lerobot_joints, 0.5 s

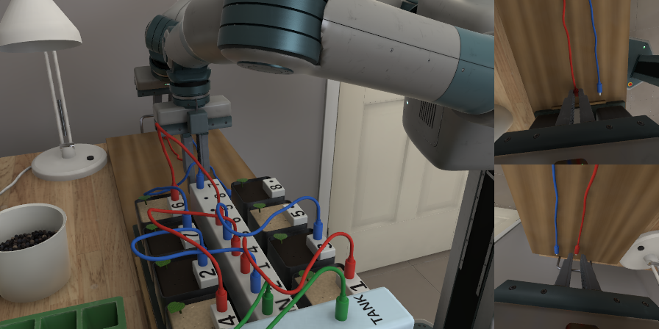R joints 105 23 -109 94 -96 98 -39, 665 -203 84, 15 -46 -87, 95 30 0, 19. L joints 111 24 -114 105 -74 74 3, 568 99 71, -2 5 -100, -95 -31 0, 11. Torso joints 692. Base. Camera 499 880 520, -3 -89 -46, -100 3 -1
{"right_j1.pos": 104.5, "right_j2.pos": 22.7, "right_j3.pos": -109.4, "right_j4.pos": 94.3, "right_j5.pos": -95.9, "right_j6.pos": 98.2, "right_j7.pos": -38.8, "right_grip.pos": 14, "left_j1.pos": 111.5, "left_j2.pos": 23.8, "left_j3.pos": -114.1, "left_j4.pos": 105.2, "left_j5.pos": -74.2, "left_j6.pos": 74.3, "left_j7.pos": 3.0, "left_grip.pos": 9, "t1.pos": 692.4, "forward.pos": 0.0, "left.pos": 0.0, "turn_left.pos": 0.0}

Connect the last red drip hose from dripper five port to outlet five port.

{"right_j1.pos": 104.3, "right_j2.pos": 22.3, "right_j3.pos": -109.7, "right_j4.pos": 94.4, "right_j5.pos": -96.4, "right_j6.pos": 98.4, "right_j7.pos": -38.1, "right_grip.pos": 14, "left_j1.pos": 111.4, "left_j2.pos": 23.8, "left_j3.pos": -114.0, "left_j4.pos": 105.2, "left_j5.pos": -74.2, "left_j6.pos": 74.3, "left_j7.pos": 2.9, "left_grip.pos": 0, "t1.pos": 692.4, "forward.pos": 0.0, "left.pos": -0.2, "turn_left.pos": 0.0}
